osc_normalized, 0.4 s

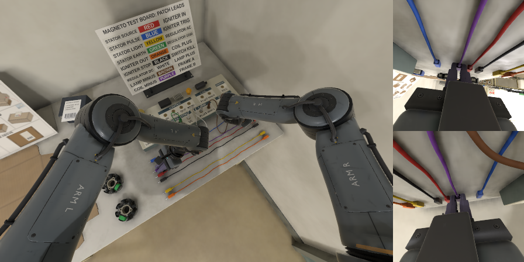R 593 -290 19, 34 -58 -74, 87 50 1, 11. L 360 154 18, -30 60 -75, -89 -45 0, 11. Base. Head -3 66. Camera 219 -3 734, 40 -2 -92, -5 -100 0

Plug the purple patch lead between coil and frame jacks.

[-0.026, -0.011, 0.162, 0.000, 0.000, 0.000, 1.00, -0.024, -0.011, 0.161, 0.000, 0.000, 0.000, 1.00, 0.000, 0.000, 0.000, 0.000, 0.000]
